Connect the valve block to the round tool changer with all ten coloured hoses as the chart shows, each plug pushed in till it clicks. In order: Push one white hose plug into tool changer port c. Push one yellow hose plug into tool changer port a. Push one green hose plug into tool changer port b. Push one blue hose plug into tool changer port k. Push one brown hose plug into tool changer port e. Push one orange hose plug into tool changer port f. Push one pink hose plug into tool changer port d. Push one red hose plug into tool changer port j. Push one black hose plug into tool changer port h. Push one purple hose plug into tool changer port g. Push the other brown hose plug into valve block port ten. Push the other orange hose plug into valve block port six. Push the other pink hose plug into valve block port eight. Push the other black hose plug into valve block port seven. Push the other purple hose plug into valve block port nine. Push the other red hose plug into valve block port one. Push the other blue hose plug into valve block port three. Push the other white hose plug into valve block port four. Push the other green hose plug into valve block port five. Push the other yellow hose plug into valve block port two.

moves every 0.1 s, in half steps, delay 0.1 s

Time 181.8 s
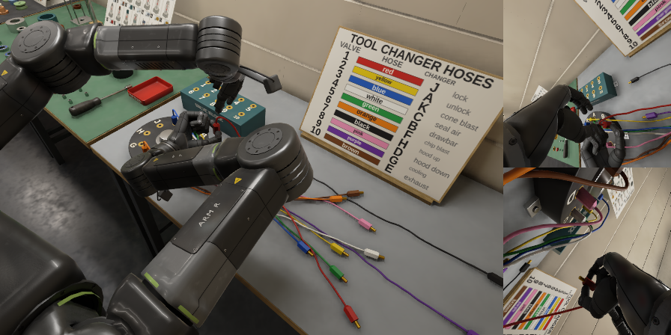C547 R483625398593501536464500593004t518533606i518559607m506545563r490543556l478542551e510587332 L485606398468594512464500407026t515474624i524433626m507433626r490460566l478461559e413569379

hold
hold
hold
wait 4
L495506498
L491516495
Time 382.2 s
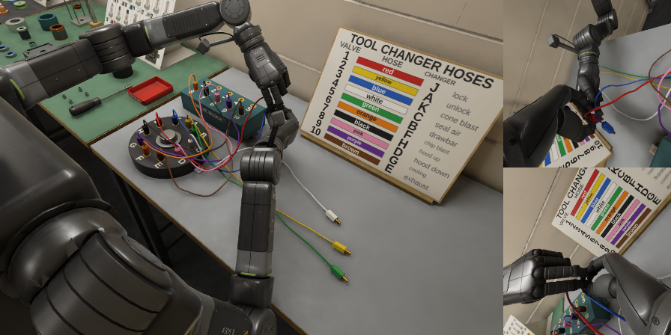C547 R513620411465504594591526533011t508541625i524563626m506571626r490543556l478541551e498653291 L514616413533594511466501594018t515470624i523438625m506435625r490460566l479461560e419586422

Lt500497500i500505500m500505500
Li501505500m500505500
Lt500502501i501506500m500506500
Lt500502500i500506499m500506499
Li500507499m500507499
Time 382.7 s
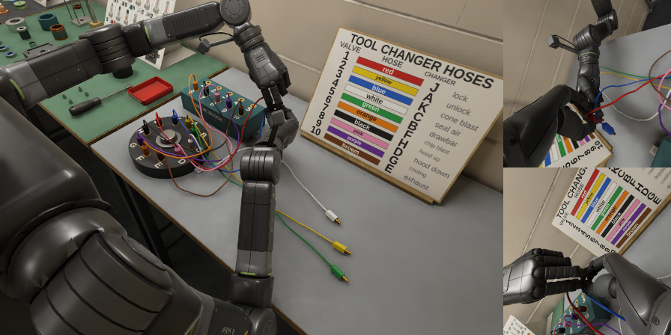C547 R513620411465504593591526533011t509541625i524563626m506570626r490543556l478541551e498653291 L514616413533594511466501594014t515471625i524444626m507440626r490460566l479461560e419586422

Li500503499m499507499
Li500501500
Lt500494499i499503499m499503498
Lt501490498i499504499m500503498r500500498l500500498
Lt501491498
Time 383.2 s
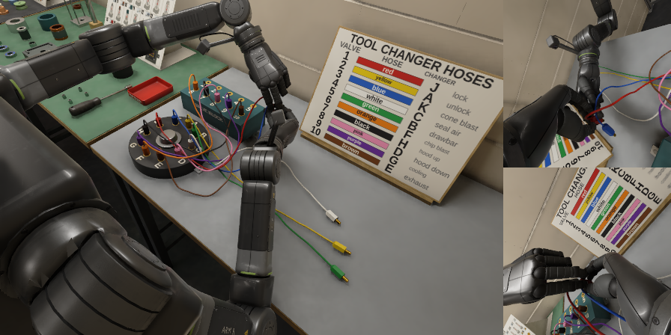C547 R513620411465504593591526533011t509541625i524563626m506570626r490543556l478541551e498653291 L514616413533594511466501594012t515470624i523444626m506442626r490460565l479461559e419586422

Li500506498m500504498r500500497l500500497
Lm499505498r500499498
Lt501494499r500499498l500499498
Li499507498m499504499
hold
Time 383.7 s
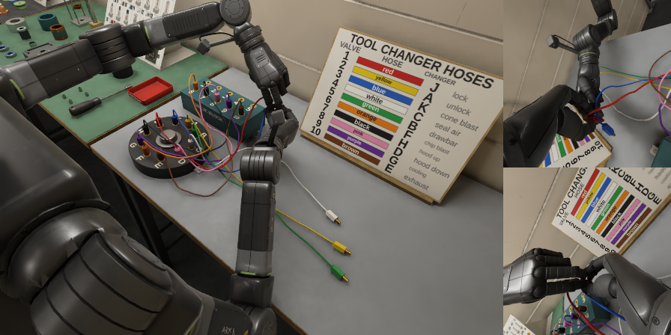C547 R513620411465504593591526533011t509541625i524563626m506570626r490543556l478541551e498653291 L514616413533594511466501594010t515469624i524444626m506444625r490459562l479460556e419586422

Rt508523492 Lm500501500
Rt507514496i499492498m500491498r500499502l500499501
Rt506496500i499500499m500496499r500498506l501499505
Rt506484499i500505499m500499499r500497507l501497506
Rt507486499i500506499r500499507l500499506
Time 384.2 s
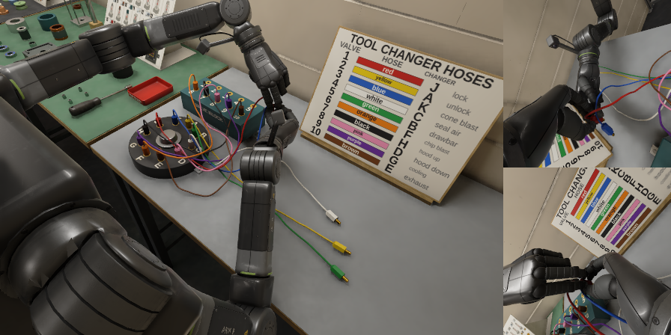C547 R513620411465504594591526533016t512536626i523565625m506568625r490540561l479540555e498653291 L514617413533594511466501594006t515467624i524447625m506444625r490459562l479460556e419586422

Rt505485498i500506500 Lt501494499m500504499
Rt503490498i500503500r500501503l500500503 Lt500497499
Rt502493498r500500502 Lt500496499i500501500m500504499r500500499l500500499
Rt501496499 Li500502500m500503499r500499498l500499498
Lm500503499r500500497
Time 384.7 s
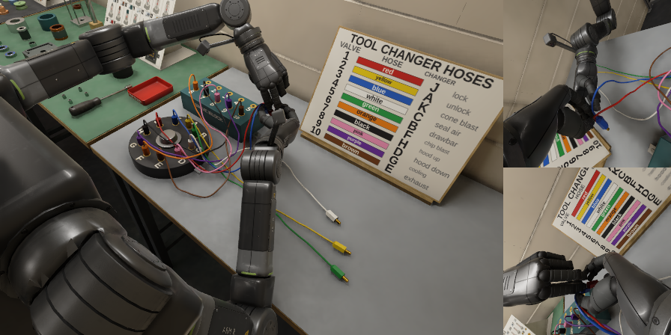C547 R513620411465504594591526533036t517520623i524572626m506569625r490540566l479539560e498653291 L514618413532594512466500594000t515461623i523451625m506447624r490459561l478460555e419586422

Rt500500501i500498499 Lr500500497l500499498
Rt499502501 Lt500497499i499503499m500503499r499499498l500499498
Rt499503501i500497500 Lt501495499i499504499m499503499r499499498
Lt500500502i500502500m500503502r500501508l501502507
R499498496t499503500i500497500e507498495 L499496498m500502502
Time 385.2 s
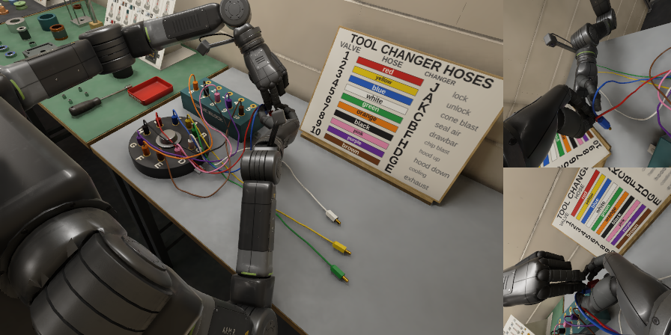C547 R513620411465504594591526533034t515522624i524571626m506569625r490540566l479539560e498653291 L513617413532594512465500594000t515461624i524452625m506450625r490459562l479460556e419586422

R502500488t500503501e510498487 L499488498t500498501i500501500m500501501
R504498483i500496499 L499484498t500496500i500498500m500499499
Lt501496499i499499500m500501499r500500499l500500499
Rt500501500i499500500 Lt501496499m500501499r500500498l500500498
Ri500501501 Lt501497498i499502499m500502499r500500497l500500497
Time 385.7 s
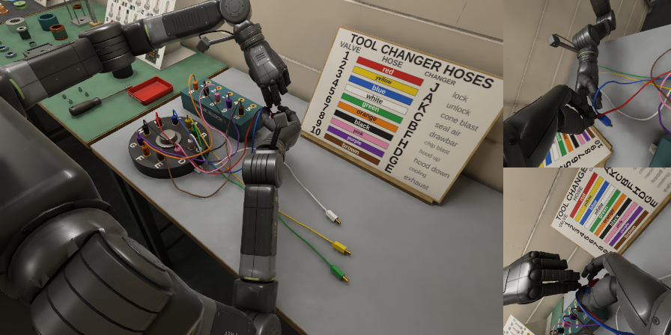C547 R514620409465504594591526533029t515525625i524568625m506569625r490540566l479539560e500653289 L514616413532594512465500594000t515459624i524450625m506450625r490460565l479461559e419585422

Lr500500497
Ri500501500 Ll500500498
Lr500499498l500499498
R502500495t500499500 L497492499
R509504490 L497482499
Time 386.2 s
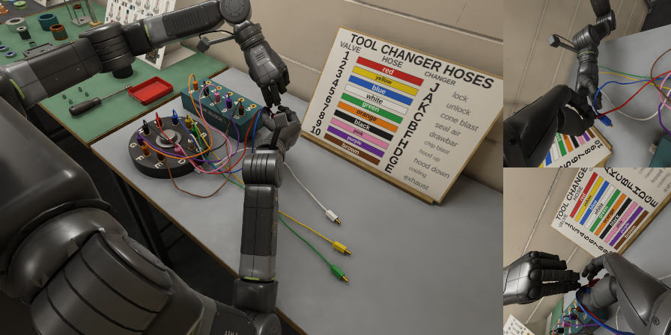C547 R515621409465504594591526533030t515525625i523569625m506569625r490540566l479539560e500653289 L514615413532594512466500594000t515460624i523450625m506450625r490459561l478460555e419585422

R517510484 L497470499
R523512482 L499460498
R529516480 L493456503t500499500i500499500m500499500
R529516480 L484458509t500505500i501492501m500493500r500500502l500500501
R528518478 L471466518t500511501i501488501m501485501r500501504l501502503
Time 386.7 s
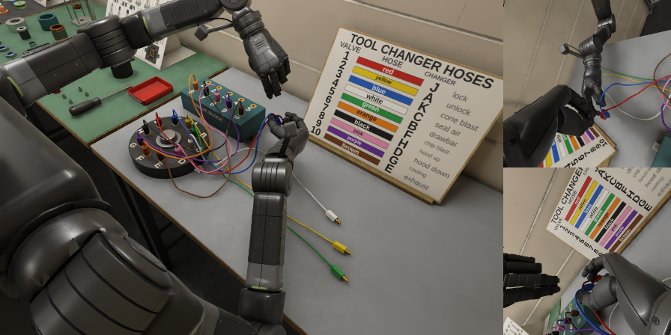C547 R520624405465504594591526533030t515524625i523569625m506569625r490540566l479539560e503652282 L513607414532594512465500594000t515460624i524448625m506448625r490459561l478460555e419581422

R524516480 L460478524t500512501i500488500m500485501r500501505l500501504
R527516481 L452484532i500490500m500490500r500501503l500501503
R527516483497500499500 L451488533t500504500
R527518483495500498500 L451488533i500497500e457494517
R527520481492500497500 L452490532
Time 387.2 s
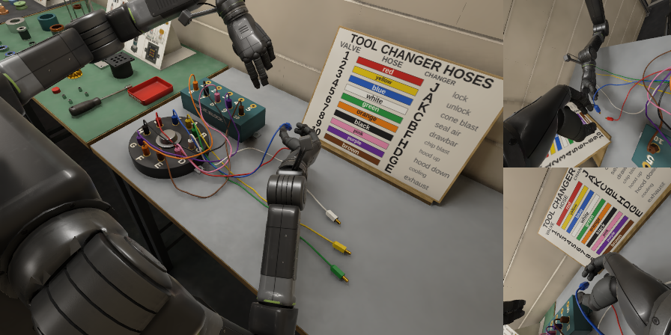C547 R527629400465506593591526533030t515524625i523569625m506569625r490540566l479539560e507650276 L502603421532594512465500594023t515472624i524434626m507433625r490460566l478461559e410580426

R525520481492500497500 L452488532
R524520484492500497500e526482479 L454488531
R525522486490500496500 L459488527
R525522486490500496500 L468490522
R526520483490500496500 L480494510
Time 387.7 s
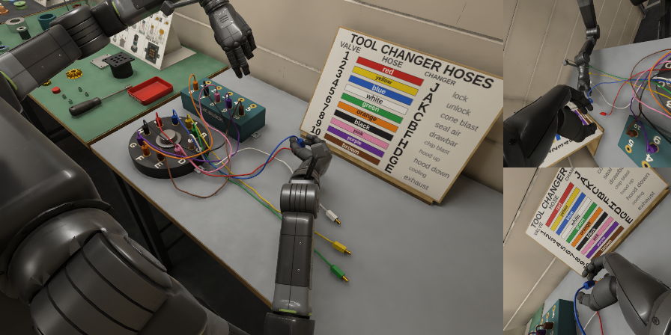C547 R534635396465514593592526531030t515524625i523569625m506569625r490540566l479539560e512645271 L492601429532594512466500594024t515472624i524434625m507433625r490460566l478461559e402580429

R526522483490500496500
R526522483490500496500 L497498499
R525522486490500496500
R525520486488500496500
R523520487488500496500
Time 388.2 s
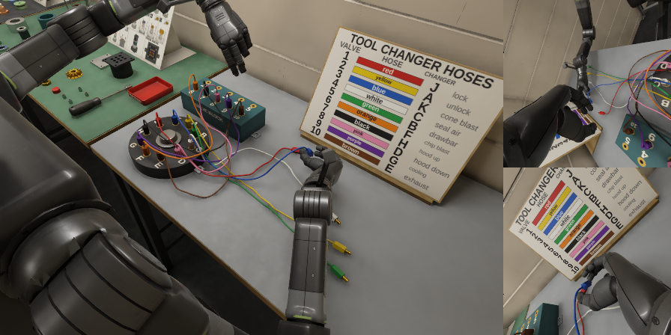C547 R541642392466525591593525528030t515524625i523569625m506569625r490540566l479539560e517641267 L491601429532594512465500594024t515472624i524434625m507433625r490460566l478461559e401580429

R520518486488500496500
R516516487487500494500
R511514489482500492500
R507512491477500490500
R505512491474500489500
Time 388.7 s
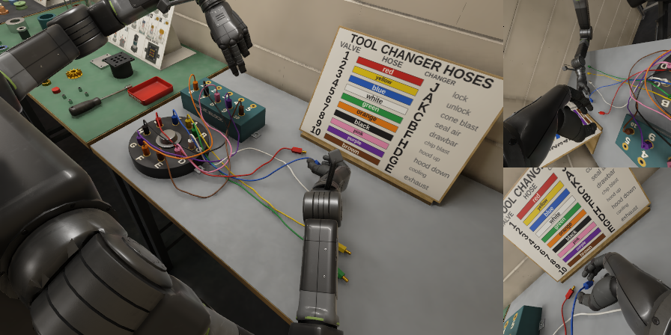C547 R545647390468540586594524524030t515524625i523569625m506569625r490540566l479539560e521638266 L491601429532594512465500594024t515472624i524434625m507433625r490460566l478461559e401580429

R507512491472500490500
R506512489472500490500
R509506486472500490500
R509500479472500490500
R510490472472500490500e529468502
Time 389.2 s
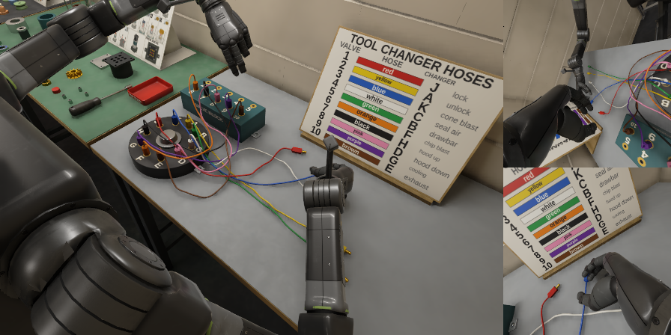C547 R548650386472562574596521519030t515524625i523569625m506569625r490540566l479539560e525634268 L491601429532594512465500594024t515472624i524434625m507433625r490460566l478461559e402580429

R511486468471500488500
R513486467471500488500
R511486468472500490500
R511484468470500490500
R508484471471494488500
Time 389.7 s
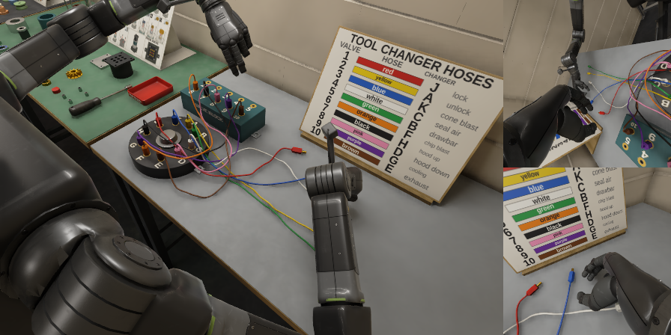C547 R551648378478578558598516515030t515524625i523569625m506569625r490540566l479539560e531626269 L491601429532594512465500594024t515472624i524434625m507433625r490460566l478461559e401580429

R502482478473486485500
R497478486476478484500
R491476493478472483500
R488476496480470482500
R484476498482468481500
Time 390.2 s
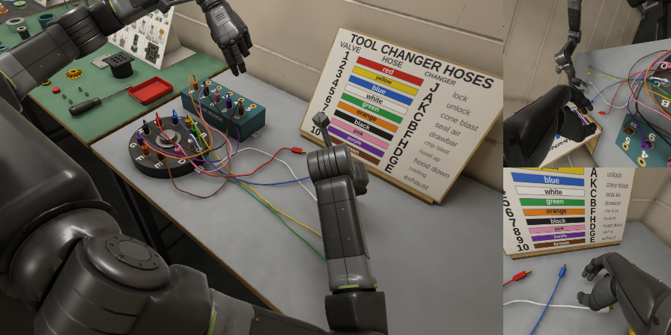C547 R550643373482592536595506532030t515524625i523569625m506569625r490540566l479539560e536620271 L491601429532594512465500594024t515472624i524434625m507433625r490460566l478461559e401580429

R485474500482468481500
R485476500481466484500
R484476498481468484500
R484478498481468484500
R484476498482468481500
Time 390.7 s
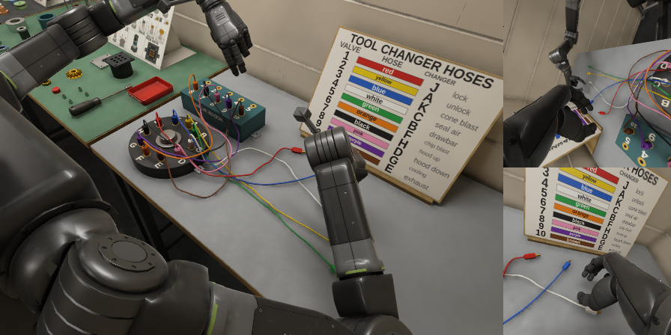C547 R547639372488598518584501554030t515524625i523569625m506569625r490540566l479539560e539615274 L491601429532594512465500594024t515472624i524434625m507433625r490460566l478461559e401580429

R482476499482466481500
R484478498483468483500
R487480499483472485500
R488484498487480490500
R491488499493486492500
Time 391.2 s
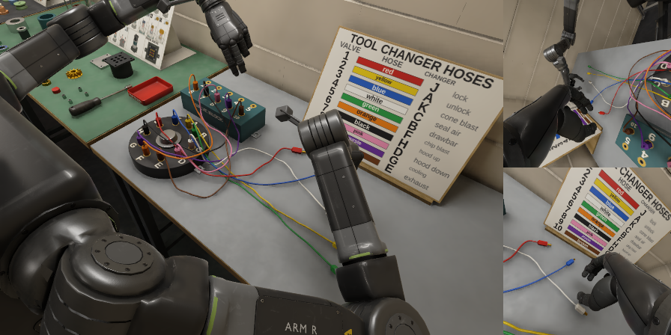C547 R544634372499600501568500574030t515524625i523569625m506569625r490540566l479539560e541610278 L491601429532594512465500594024t515472624i524434625m507433625r490460566l478461559e401580429

hold
hold
R497498499500500500500
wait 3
R498496501
R497498510500496500500
R494498522500494500500
R488502546500486500500e499498541
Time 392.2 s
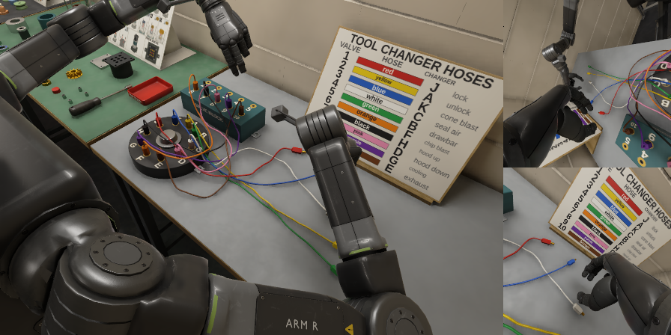C547 R544634373500600500565500576030t515524625i523569625m506569625r490540566l479539560e541610280 L491601429532594512465500594024t515472624i524434625m507433625r490460566l478461559e401580429

R484502569500480500500
R481504592500474500500
R478504606500472500500
R477506610501470497500
R477506610501468497500
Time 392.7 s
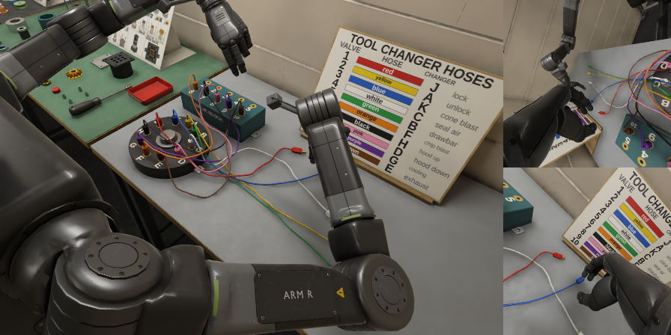C547 R540636396500600499547501588030t515524625i523569625m506569625r490540566l479539560e538610299 L491601430532594512465500594024t515472624i524434625m507433625r490460566l478461559e401580429

R479506599502470499500
R482502585502476499500
R487502559502484499500
R491500536502490499500
R495500515
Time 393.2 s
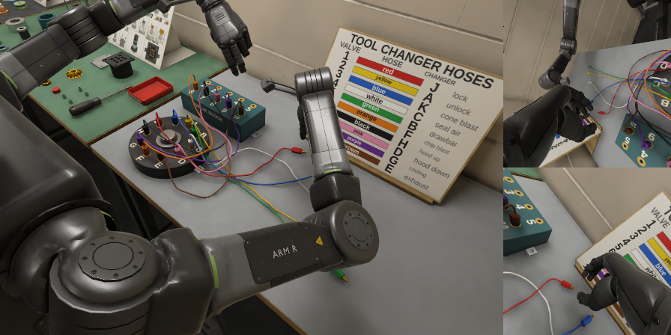C547 R536637415500600500530500595030t515524625i523569625m506569625r490540566l479539560e533608315 L491601430532594512465500594024t515472624i524434625m507433625r490460566l478461559e401580429

hold
hold
hold
Rt500499500i500502501m500499500
Rt500491501i499511502m499492496
Rt500479502i496523502m499481479
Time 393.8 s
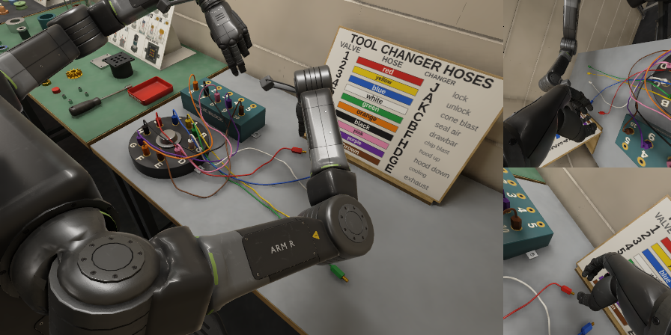C547 R536637415500600500529500596033t515522625i523573626m506567624r490540566l479539560e533608316 L491601430532594512465500594024t515472624i524434625m507433625r490460566l478461559e401580429

R499496498500498500500t501470500i494529499m499476460
Rt500473497i493524496m500484459
Ri497513496m501495473
R499498498t500492498i497505498m501499489
Rm500500496
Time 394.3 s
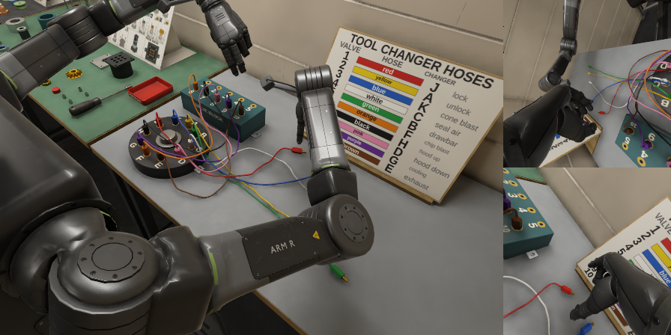C547 R536637415500600500529500596069t515489623i516602625m506544576r490540566l479539560e533608316 L491601430532594512465500594024t515472624i524434625m507433625r490460566l478461559e401580429

Rm500500498
Ri500502499
Rt500505501i500494501
Rt500511501i500489501
Rt500512501i500489500
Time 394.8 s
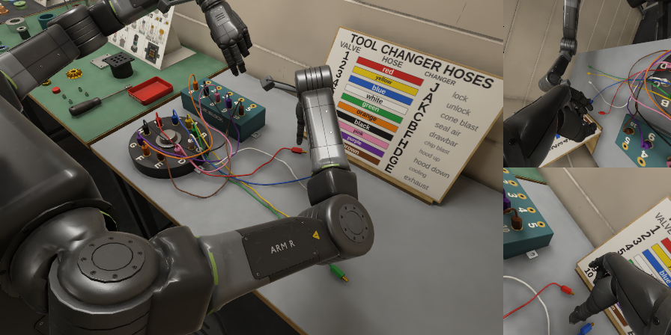C547 R536637415500600500529500596063t515493624i515597626m506544574r490540566l479539560e533608316 L491601429532594512465500594024t515472624i524434625m507433625r490460566l478461559e401580429

Rt500511499
Rt500511494i500492491
Rt500512486i500489483
Rt501511484i501490484
Rt501509488i502491490
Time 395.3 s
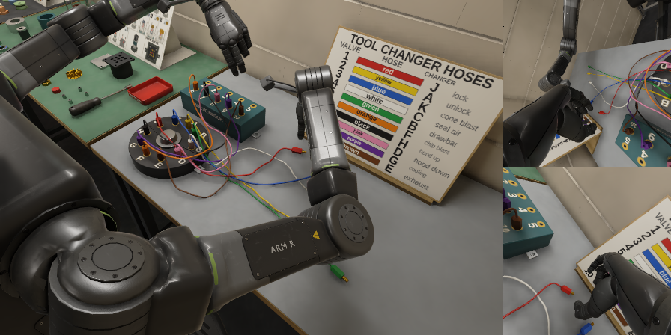C547 R536637415500600500529500596036t516512615i515580613m506544574r490540566l479539560e533608316 L491601429532594512465500594024t515472624i524434625m507433625r490460566l478461559e401580429

Rt501511494i501490497
Rt501510498i501494499
Rt500504499i500495500
hold
Rt500499500
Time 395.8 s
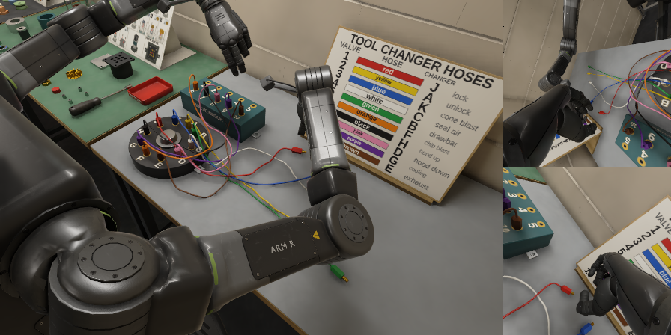C547 R536637415500600500529500596018t517524606i517570608m506544574r490540566l479539560e533608316 L491601430532594512465500594024t515472624i524434625m507433625r490460566l478461559e401580429

Ri500499500
Rt500503500
Rt500501499i501497499r500500499
Rt500501500i500499500r499500500
Rt500501500i500498500
Ri499501501
Ri500501500
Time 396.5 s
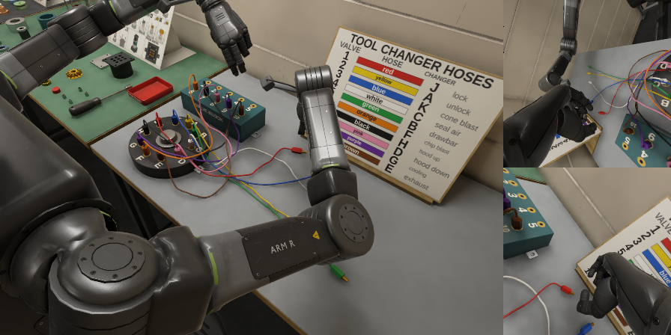C547 R536637415500600500529500596015t517526606i517568608m506544574r490540566l479539560e533608316 L491601430532594512465500594024t515472624i524434625m507433625r490460566l478461559e401580429

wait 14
R499506498
R499516498
R499532498
R499544498
R499552498
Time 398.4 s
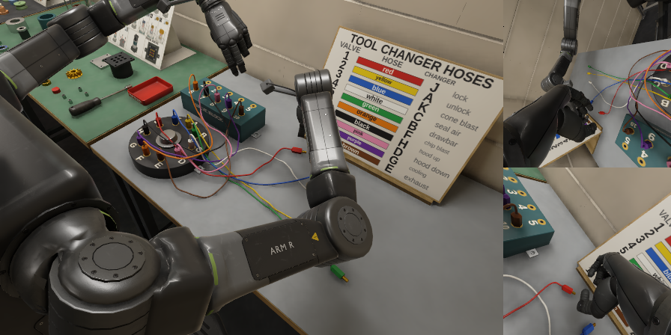C547 R536643415500600500529500596015t517526606i517568608m506544574r490540566l479539560e532611315 L491601430532594512465500594024t515472624i524434625m507433625r490460566l478461559e401580429

R499552498
R499542498
R499526498
R499510498
hold
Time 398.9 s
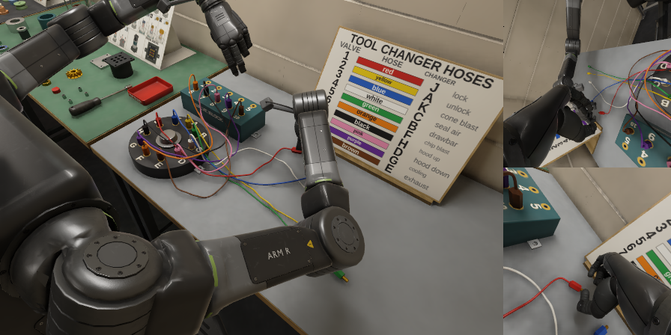C547 R536652415500600500528500596015t517526606i517568608m506544574r490540566l479539560e530615314 L491601430532594512465500594024t515472624i524434625m507433625r490460566l478461559e401580429

hold
R499498498
hold
R499502498
R499510498e500498500
R499524498
R499534498500498500500
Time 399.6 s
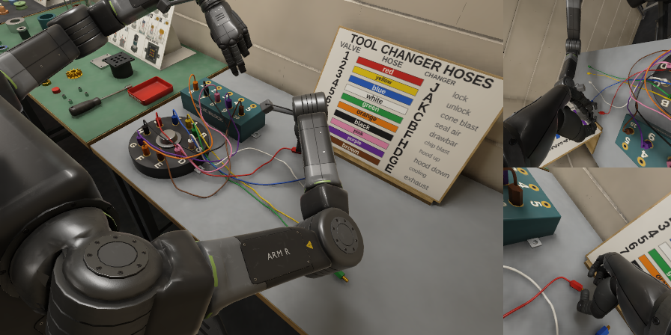C547 R536654415500600500529500596015t517526606i517568608m506544574r490540566l479539560e530615314 L491601430532594512465500594024t515472624i524434625m507433625r490460566l478461559e401580429

R499540496
R499534498
R499526498
R497520499
R497512499
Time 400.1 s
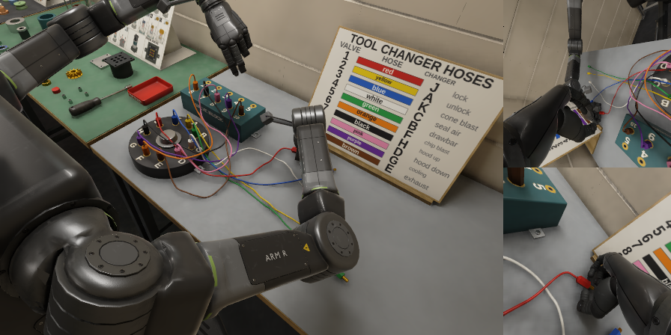C547 R537662415500600500528500596015t517526606i517568608m506544574r490540566l479539560e528618313 L491601430532594512465500594024t515472624i524434625m507433625r490460566l478461559e401580429

R499504498
R499500498
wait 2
Rt501505501i500496501
hold
Ri500496501
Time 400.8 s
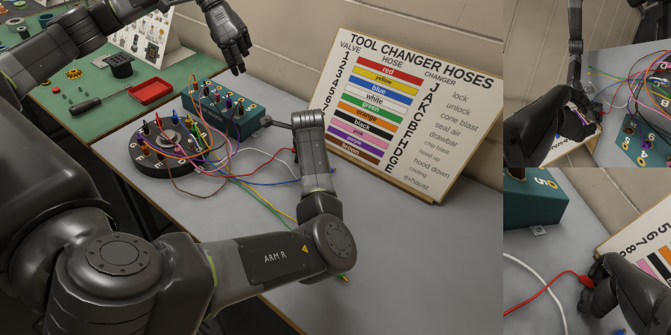C547 R537663415500600500528500596012t517528607i517566607m506544574r490540566l479539560e528619313 L491601430532594512465500594024t515472624i524434625m507433625r490460566l478461559e401580429

Ri500495500
Rt500501499i501495500
Rt500502499i501495500
Rt500503499i501495500
Rt500503500i500495500
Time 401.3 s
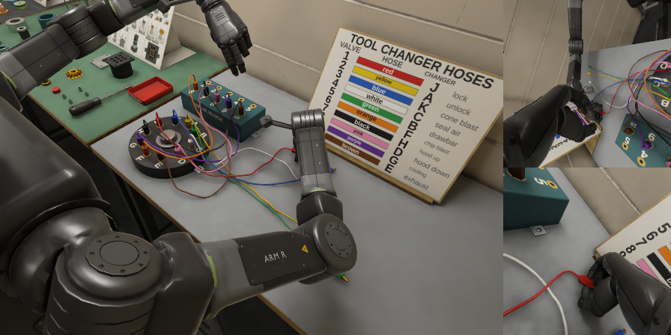C547 R537663415500600500528500596006t518532606i518560608m506544574r490540566l479539560e528619313 L491601430532594512465500594024t515472624i524434625m507433625r490460566l478461559e401580429

Rt500501499i500498499m500500499r500500499l500500499
Rt501505498i501495497m500500497r501500497l501500497
Rt501508496i502492495
Ri501493496m500500497r500500497l501501497
Rt501509496i501491496m500500497r500500497l501501497
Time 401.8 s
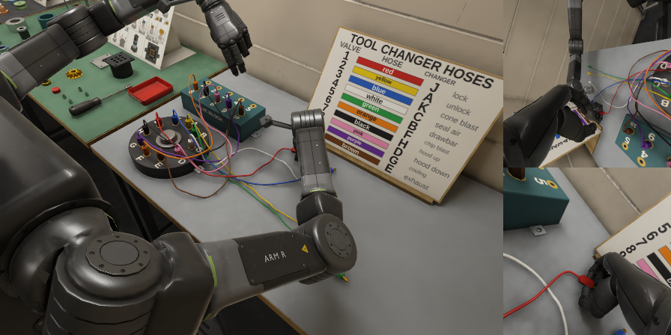C547 R537663415500600500528500596003t518533606i519559607m506544572r490540563l479539557e528619313 L491601429532594512465500594024t515472624i524434625m507433625r490460566l478461559e401580429

Rm500500497r500500497
Rm500500497r500500497l500500498
Rm500500497r500500497l500500498
hold
R499498498m500500497r500501498l500501498 Lt500501500i500499500m500499500
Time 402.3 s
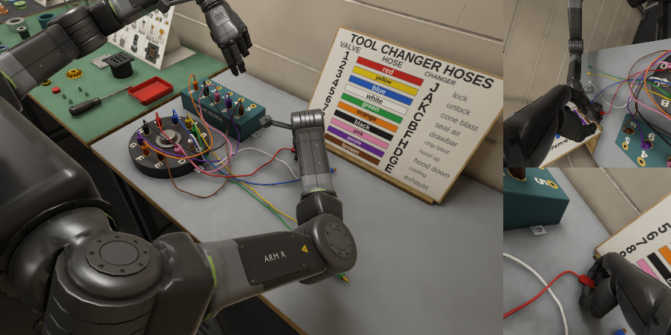C547 R536663415500600500528500596002t518534606i518559607m506544566r491540559l479540553e528619313 L491601430532594512465500594024t515472624i524434625m507433625r490460566l478461559e401580429

R499490498 L497496497500496500500
R499480498 L492494497500492500500
R496468500m500501498r499501499l500501499 L485490495500486500500
R493458499 L482486492500480500500
R487446501504502505500 L492490480500476500500
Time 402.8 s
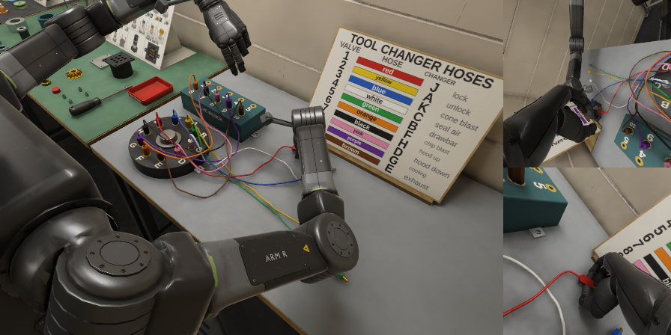C547 R536660415500600500528500596003t518534605i518559608m506544563r490541557l478541552e529617313 L490600429531594514459500591025t515473624i524433625m507432625r490460566l478461559e397580430

R483438500508504510500r500501499 L507496465500474500500
R479446502514508518500 L528506452500482500500
R478460500519512527500 L539512452e524502495
R478472500521512530500 L536514462e526500494
R477474501523514532500 L525508475
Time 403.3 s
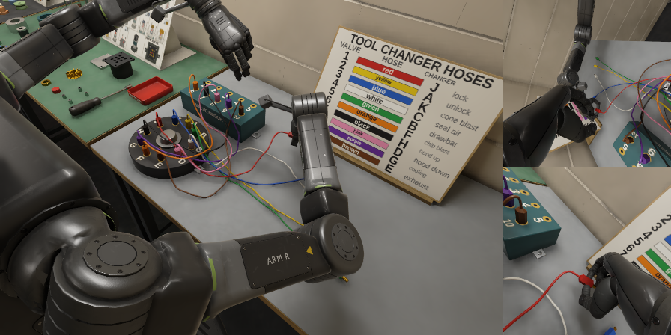C547 R531648416484598513535494593003t518534605i518559608m506545563r490542556l478542551e530618310 L495601420528594518446500584025t515473624i524433625m507432625r490460566l478461559e399580430

R477472501523514532500 L510502487
R474476500523514532500e498524473
R474474500523512530500
R475476501523514530500
R475476501523514530500
